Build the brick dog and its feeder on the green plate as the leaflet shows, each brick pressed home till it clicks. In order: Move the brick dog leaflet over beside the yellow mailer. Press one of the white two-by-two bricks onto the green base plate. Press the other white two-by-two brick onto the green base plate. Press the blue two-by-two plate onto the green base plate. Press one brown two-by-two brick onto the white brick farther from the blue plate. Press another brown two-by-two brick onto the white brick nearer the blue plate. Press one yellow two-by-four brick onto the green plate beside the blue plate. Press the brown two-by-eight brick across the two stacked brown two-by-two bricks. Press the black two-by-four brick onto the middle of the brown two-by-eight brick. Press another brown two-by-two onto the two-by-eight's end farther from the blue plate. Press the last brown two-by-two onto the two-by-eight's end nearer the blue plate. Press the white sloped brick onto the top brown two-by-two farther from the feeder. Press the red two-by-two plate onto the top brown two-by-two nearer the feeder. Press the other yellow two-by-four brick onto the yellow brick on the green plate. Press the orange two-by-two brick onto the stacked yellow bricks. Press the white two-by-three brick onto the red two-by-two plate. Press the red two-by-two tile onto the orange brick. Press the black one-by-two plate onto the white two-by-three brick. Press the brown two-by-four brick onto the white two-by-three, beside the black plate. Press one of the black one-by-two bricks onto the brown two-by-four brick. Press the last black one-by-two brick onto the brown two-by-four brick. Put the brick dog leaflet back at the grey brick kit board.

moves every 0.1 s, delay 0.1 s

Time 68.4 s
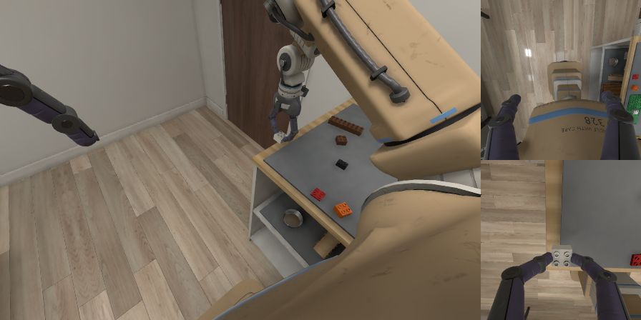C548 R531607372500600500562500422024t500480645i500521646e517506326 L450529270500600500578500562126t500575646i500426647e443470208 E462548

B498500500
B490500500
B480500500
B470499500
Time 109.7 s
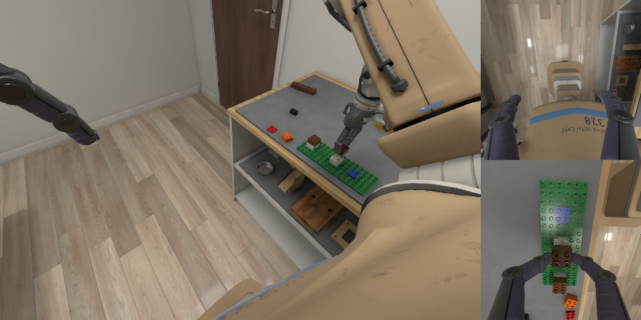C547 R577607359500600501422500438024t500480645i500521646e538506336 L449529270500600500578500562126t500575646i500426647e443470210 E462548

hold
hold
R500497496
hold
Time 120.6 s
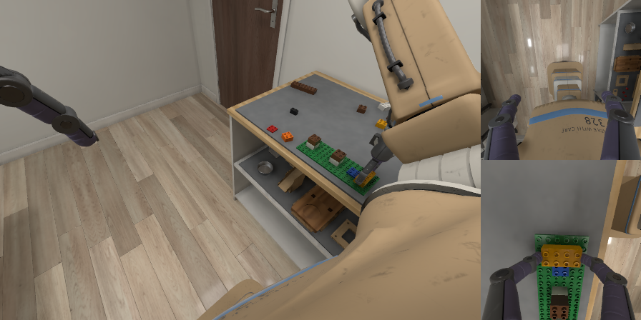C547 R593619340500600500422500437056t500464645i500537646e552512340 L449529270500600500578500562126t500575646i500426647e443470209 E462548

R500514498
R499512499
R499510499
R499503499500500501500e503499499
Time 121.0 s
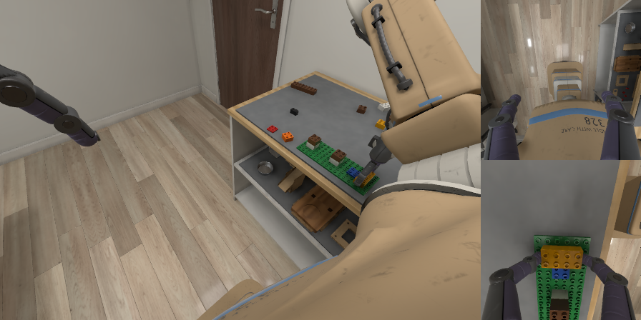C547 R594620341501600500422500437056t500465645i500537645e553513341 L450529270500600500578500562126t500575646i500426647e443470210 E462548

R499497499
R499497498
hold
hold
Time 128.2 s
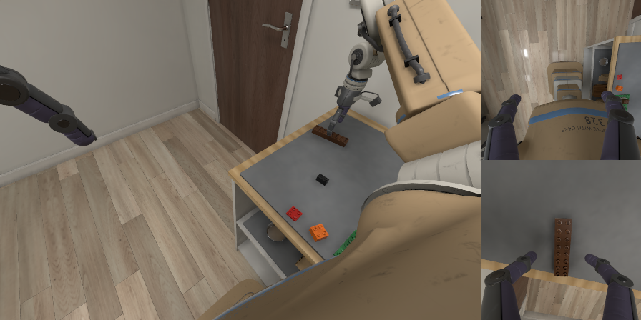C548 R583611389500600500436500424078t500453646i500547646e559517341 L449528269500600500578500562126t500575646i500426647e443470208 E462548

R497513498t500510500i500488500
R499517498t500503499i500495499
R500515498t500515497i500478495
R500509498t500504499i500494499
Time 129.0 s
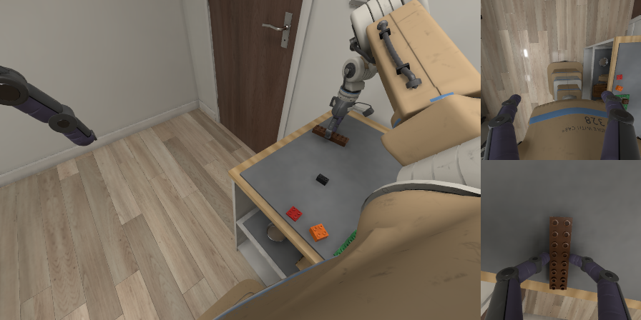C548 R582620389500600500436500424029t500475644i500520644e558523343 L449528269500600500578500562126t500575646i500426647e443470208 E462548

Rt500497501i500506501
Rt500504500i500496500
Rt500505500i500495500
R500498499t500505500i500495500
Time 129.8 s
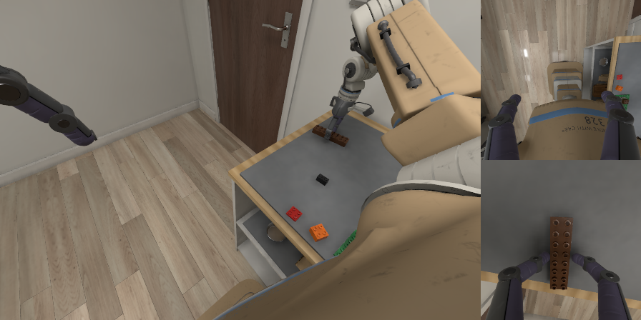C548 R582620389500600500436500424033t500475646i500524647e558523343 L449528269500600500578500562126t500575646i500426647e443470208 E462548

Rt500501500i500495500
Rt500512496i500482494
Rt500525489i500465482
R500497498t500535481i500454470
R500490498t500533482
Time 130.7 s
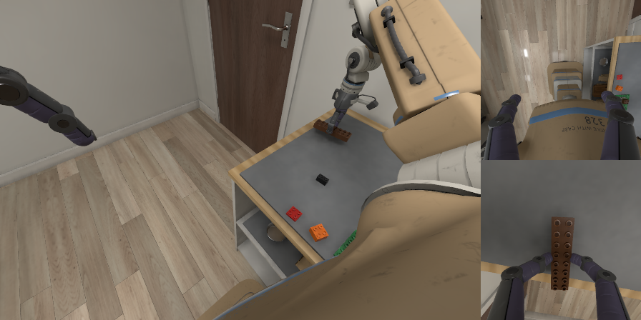C548 R580609387500600501433500425024t500480645i500520646e554514340 L449528269500600500578500562126t500575646i500426647e443470208 E462548

R472469466499505500500
R467477459499505500500
R465485457499505500500
R464492456499505500500
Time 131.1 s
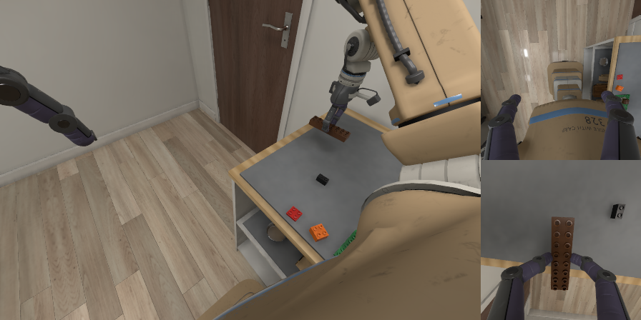C548 R569600373500600501429501430024t500480645i500520646e541503334 L449528269500600500578500562126t500575646i500426647e443470208 E462548

R464496455499505500500
R468499459499505500500
R471500464499504500500e474493479
R479501474499503500500
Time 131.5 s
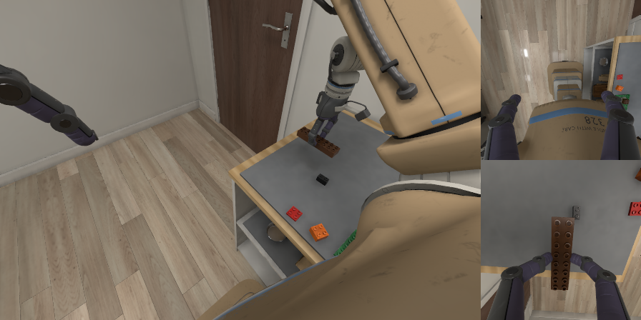C547 R555599356500600501423501436024t500480645i500520646e523497324 L450528270500600500578500562126t500575646i500426647e443470208 E462548

R487500483499502500500
R494499491
R497499496499500501500
hold
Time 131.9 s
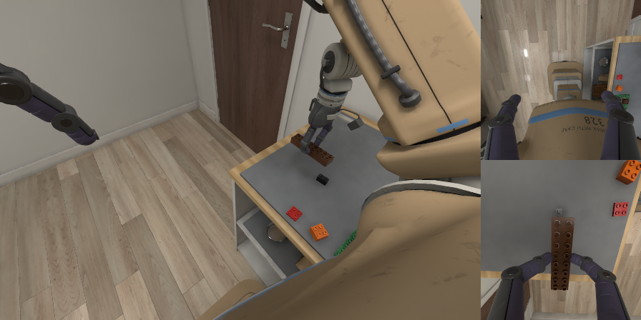C547 R550599350500600501422500437024t500480645i500520646e517495318 L450528270500600500578500562126t500575646i500426647e443470209 E462548

hold
hold
B494502500
B484505500
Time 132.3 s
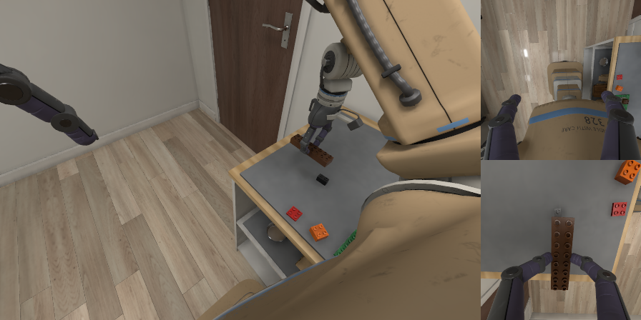C548 R550600350500600500422499437024t500480645i500520646e518495318 L450528270500600499578500562126t500575646i500426647e444470208 E462548

B474509501
B464512501
B454515501
B447517501
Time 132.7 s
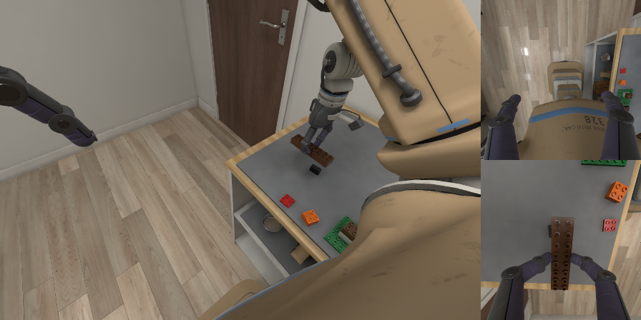C548 R550599349499600500422499437024t500480645i500520646e518495318 L450528269500600500578500562126t500575646i500426647e443469207 E462548

B442519501
B437520501
B437520501
B437521501
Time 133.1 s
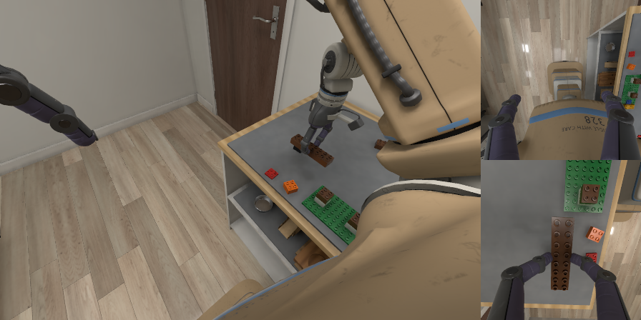C547 R550599350499600500422499437024t500480645i500520646e517495322 L450528269500600500578500562126t500575646i500426647e442470211 E462548

B440520501
B445518501
B451516501
B460513501
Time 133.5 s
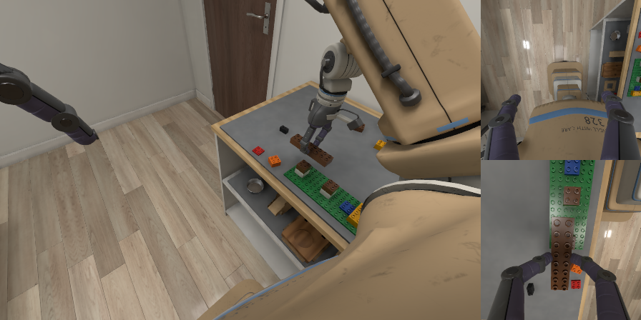C547 R549599350499600500422499437024t500480645i500520646e517496322 L450528270500600500578500562126t500575646i500426647e442470212 E462548

B471509501
B481506500
hold
hold
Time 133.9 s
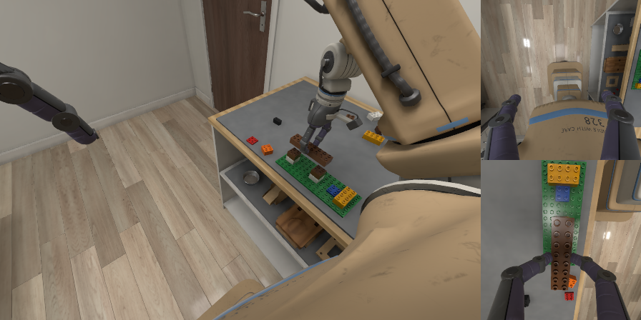C547 R549599351499600500422500437024t500480645i500520646e517496320 L449528270500600500578500562126t500575646i500426647e443470210 E462548

hold
R501506498 B500500500
R502512496
R502515497
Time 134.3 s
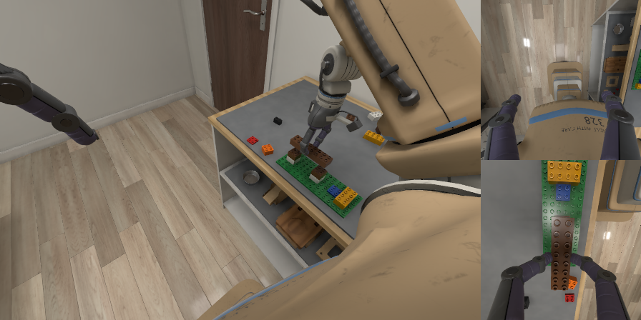C547 R550602350499600500422499437024t500480645i500520646e518497320 L450528270500600500578500562126t500575646i500426647e443470208 E462548

R501513498
R500508499
hold
hold
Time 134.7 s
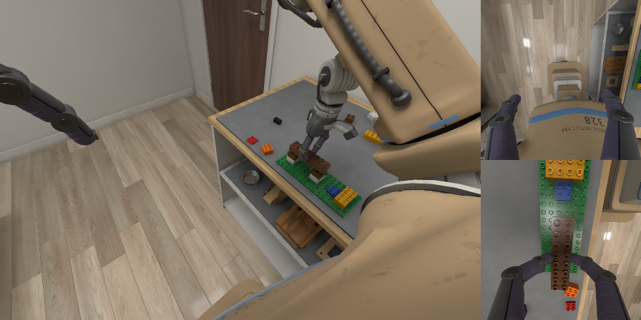C548 R550607350499600500422499437024t500480645i500520646e518500323 L450528270500600500578500562126t500575646i500426647e443470208 E462548

hold
R499499500
R499501500499500501500
R500502500
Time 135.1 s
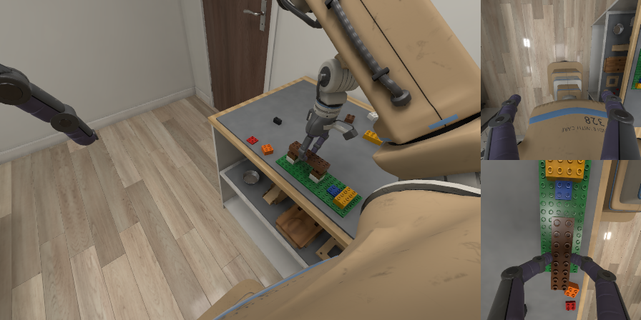C547 R550607350499600499422499437024t500480645i500520646e518501323 L450528270500600500578500562126t500575646i500426647e443470208 E462548

R500502499
R500502498t500532483i500454470
R500501498
hold
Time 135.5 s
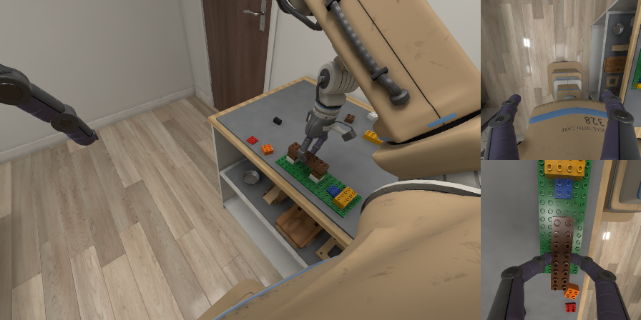C547 R550608350499600499422498437024t500480645i500520646e518502324 L450528270500600500578500562126t500575646i500426647e443470208 E462548

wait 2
R501499498
R501499497
R501500497
R500504498
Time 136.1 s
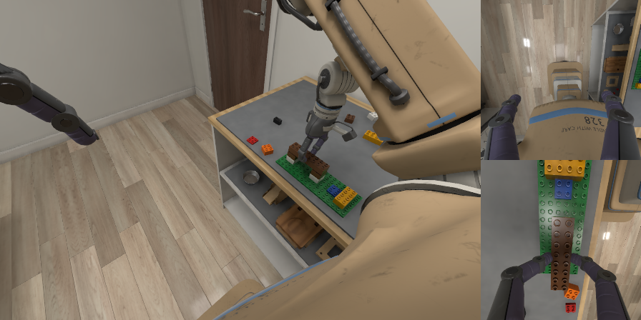C547 R550608350499600499422498437024t500480645i500520646e519502324 L450528270500600500578500562126t500575646i500426647e443470209 E462548

R500508498
R500511498
R500514499
R500512499
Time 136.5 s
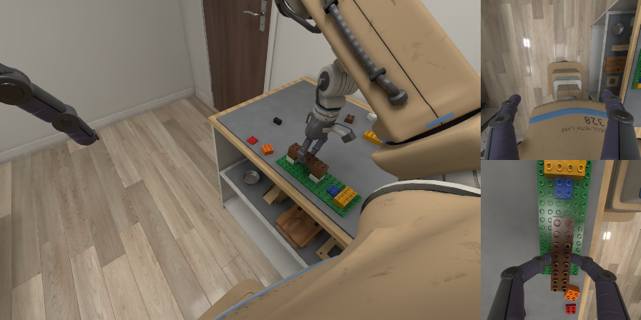C547 R550610351499600499422499437024t500480645i500520645e519503326 L450528270500600500578500562126t500575646i500426647e444470209 E462548

R500510498t500532483i500454472
R500503498
R500497499
R500497499500500500500
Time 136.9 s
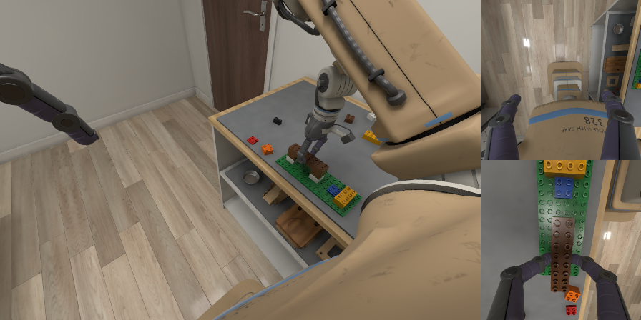C547 R550610351499600499422499438024t500480644i500520645e519503326 L450528270500600500578500562126t500575646i500426647e443470209 E462548

hold
hold
hold
R500497498t500525489i500463482
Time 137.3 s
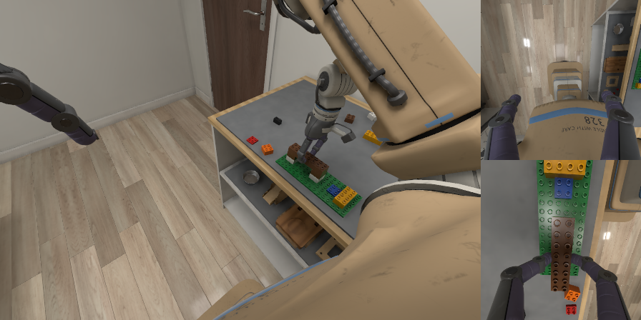C547 R550610350499600499422498438024t500480644i500521645e518503325 L450528270500600500578500562126t500575646i500426647e443470208 E462548

Rt500509497i500486496
R500497498t500499500i500501500
R500495498t500497500i500503500
R500489499t500496500i500504500
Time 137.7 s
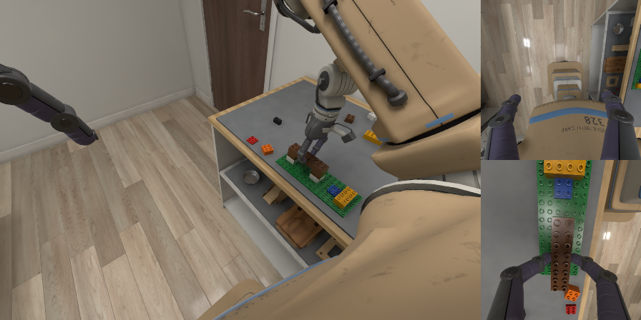C547 R550609350499600499422498438028t500478645i500522646e518502324 L450528270500600500578500562126t500575646i500426647e443470208 E462548

R503482498500499500500t500491500i500508500
R515479495500493500500t500492501
R530479492500486500500
R544484490500482500500i500503501e527490508
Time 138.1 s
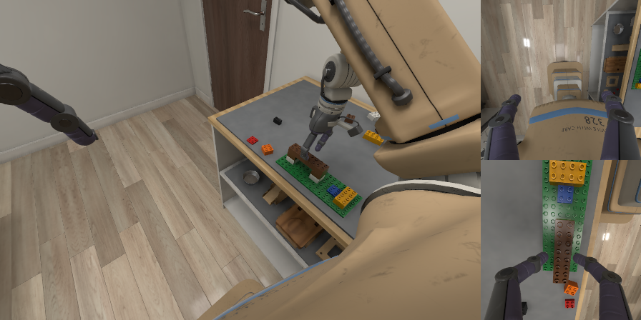C547 R553603350499600499425499434042t500470645i500529646e520498322 L450528270500600500578500562126t500575646i500426647e443470208 E462548

R553490488500479500500e535493513
R556494486500478499500
R557495486500478499500
R556496486500478499500
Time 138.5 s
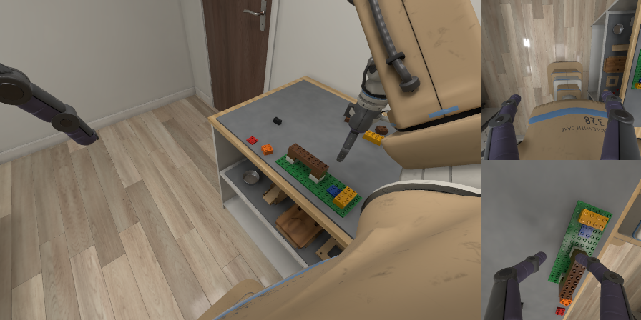C547 R574599345499600499447498415047t500468646i500532647e534495327 L450528270500600500578500562126t500575646i500426647e443470208 E462548

R555497486500478499500
R556498486501478499500
R557498486501477500500
R557499487500478500500
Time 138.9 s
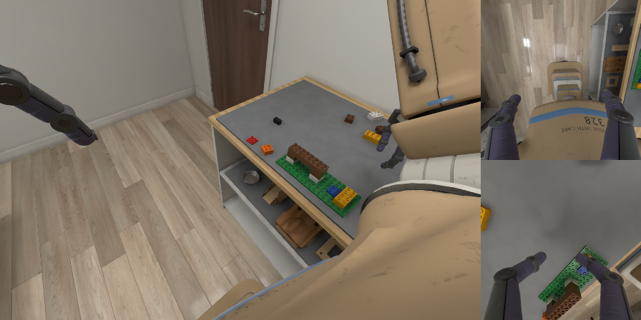C547 R601598339499600499481499402047t500468646i500532647e558499333 L449528270500600500578500562126t500575646i500426647e443470208 E462548

R556500487500478499500
R556502486501478499500
R556504486501478499500
R556507486501478499500
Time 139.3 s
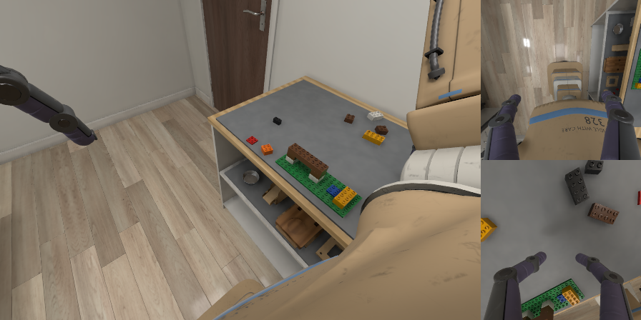C547 R622599335499600499510499400047t500468646i500532647e574503332 L449528270500600500578500562126t500575646i500426647e442470208 E462548

R554510487501478499500
R547515489501480499500
R535519492501484499500
R521519495501489499500
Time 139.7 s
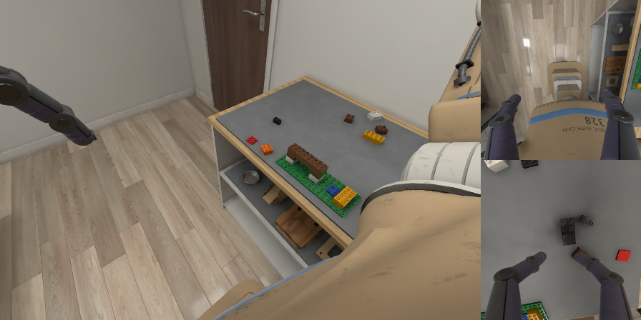C547 R647605330499600499543499410047t500468646i500532647e598516325 L449528270500600500578500562126t500575646i500426647e442470209 E462548

R509515497501493499500
R502507499
R500501499
hold
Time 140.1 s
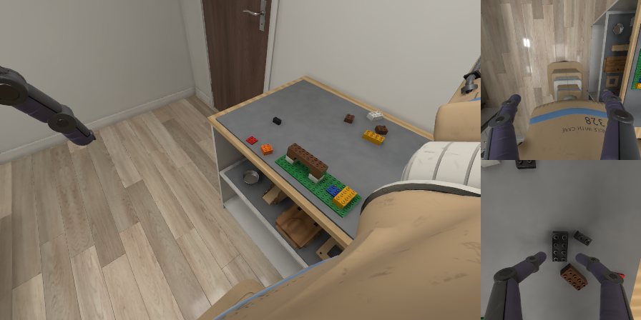C547 R651611329500600499551500414047t500468646i500532647e600519324 L449528270500600500578500562126t500575646i500426647e442470208 E462548

hold
R500503500500499500500
R500507501
R500514500
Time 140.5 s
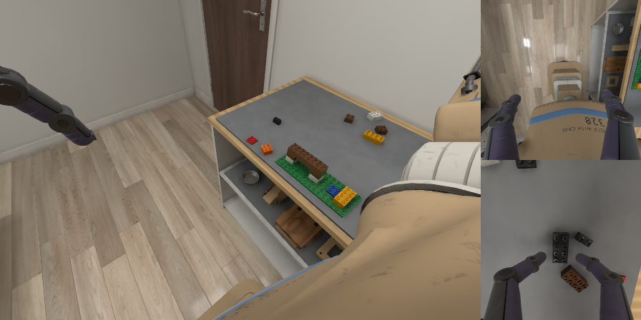C547 R651613329500600499552499414047t500468646i500532647e601520324 L449528270500600500578500562126t500575646i500426647e442470209 E462548

R500518499
R500515498
R500509498
R499504499
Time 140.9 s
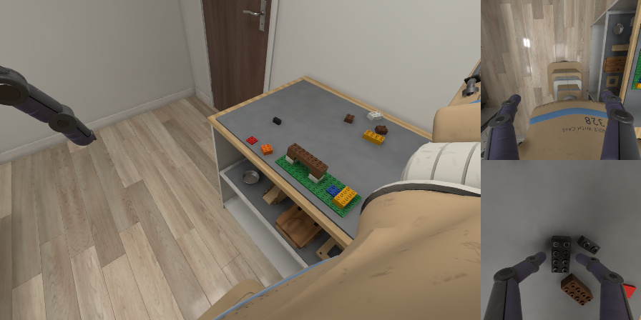C547 R651619329500600499552500414047t500468646i500532647e602523324 L449528270500600500578500562126t500575646i500426647e442470208 E462548

R499500499
hold
hold
Rt500505500i500494500
hold
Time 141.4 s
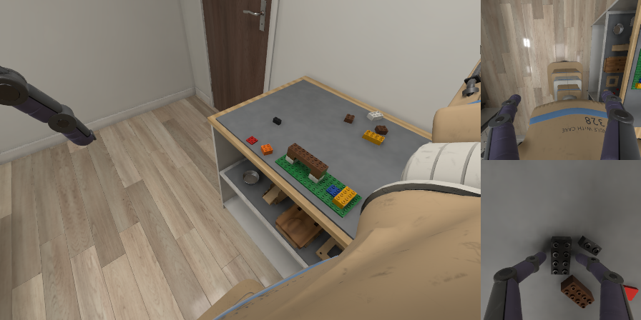C547 R651620329500600499552500414047t500468646i500532647e602524324 L449528270500600500578500562126t500575646i500426647e442470209 E462548

Rt500505500
Rt500505500i500494500
Rt500505500i500494500
Rt500505500i500494500
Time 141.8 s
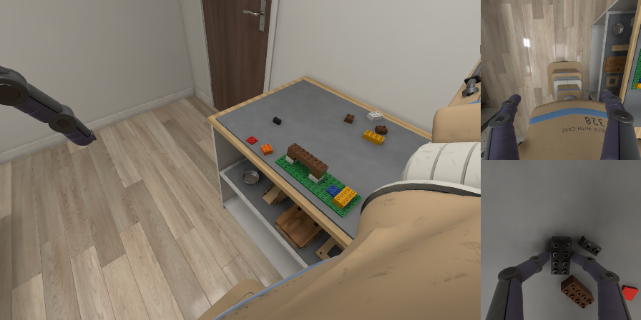C547 R651620329500600499552500414031t500476646i500524647e602524324 L449528270500600500578500562126t500575646i500426647e442470209 E462548

Rt500505500i500494500
Rt500507498i500489496
Rt500519492i500471487
Rt500531484i500456473
R500497498t500533482i500454470
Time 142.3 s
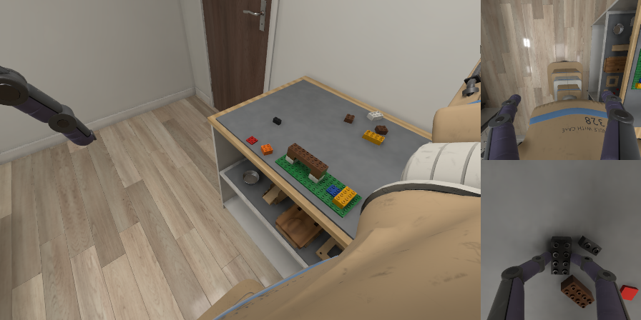C547 R651620329500600499552500414025t500479646i500521646e602524324 L449528270500600500578500562126t500575646i500426647e442470209 E462548

R500490498t500533482i500453469
R498481499501503500500
R491469501500509500500e489478502
R482460502500515500500
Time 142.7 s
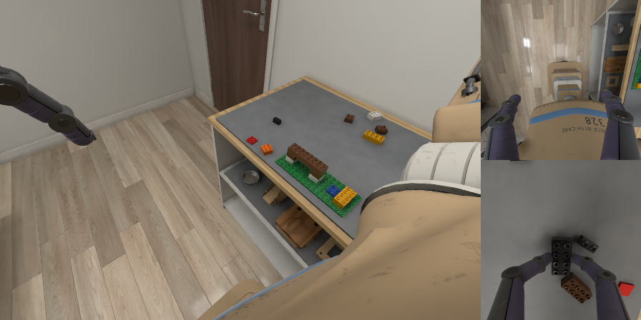C547 R651616329500600500550500414024t500480645i500521646e601522324 L449528270500600500578500562126t500575646i500426647e442470208 E462548

R467459505500519500500
R455465508500521500500
R447473510500522501500
R443481511500522501500
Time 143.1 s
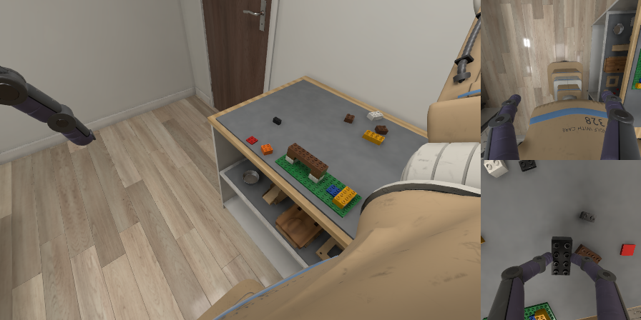C547 R638601332501600500526500404024t500480645i500521646e587507328 L449528270500600500578500562126t500575646i500426647e442470209 E462548

R442488511499521501500
R440491511499522501500
R439494511500522501500
R441496511500522501500
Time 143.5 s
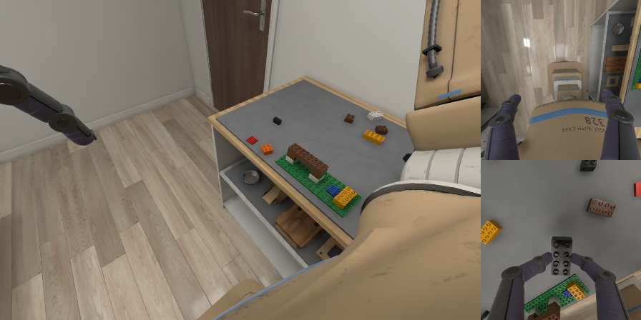C547 R611594338501600500490500401024t500480645i500521646e558497332 L449528270500600500578500562126t500575646i500426647e443470208 E462548

R440498511500522501500
R440500512500522501500e453493490
R441500512500521501500e457494487
R441500511500521501500
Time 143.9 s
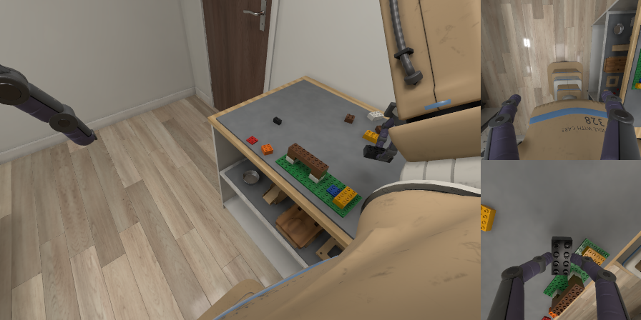C547 R588594342501600500462501407024t500480645i500521646e542494329 L449528270500600500578500562126t500575646i500426647e443470208 E462548

R441502511500522501500
R443504511500522501500
R448506510500520501500
R456509508500517501500
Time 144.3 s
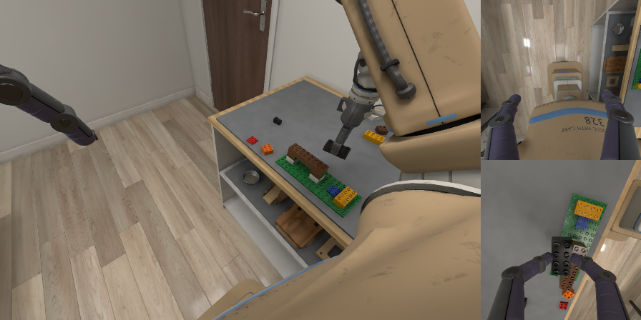C547 R563596348501600500435500424024t500480645i500521646e524495322 L450528270500600500578500562126t500575646i500426647e443470208 E462548

R471511505501512501500
R486511502501507501500
R495506500
R499501499500501500500
